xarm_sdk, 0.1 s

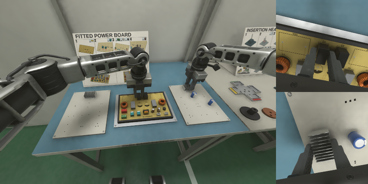R 544 -322 34, 0 0 -100, -100 -6 0, 35. L 474 -22 46, 0 0 -100, 6 -100 0, 23. Base. Head -2 46. Camera 121 -3 429, 70 -3 -72, -4 -100 0
right.set_servo_cartesian([543.7, -322.4, 33.8, 180.0, -0.1, -86.4])
right.set_gripper_position(274)
left.set_servo_cartesian([473.6, -22.0, 45.8, 179.8, 0.0, 3.4])
left.set_gripper_position(176)
base.move(0.0, 0.0, 0.0)
head.move(-2.4, 45.7)

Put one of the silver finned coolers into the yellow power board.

right.set_servo_cartesian([542.4, -318.8, 46.0, 180.1, -0.1, -86.5])
right.set_gripper_position(0)
left.set_servo_cartesian([473.0, -22.1, 57.0, 179.8, 0.0, 3.4])
base.move(-0.2, 0.0, 0.0)
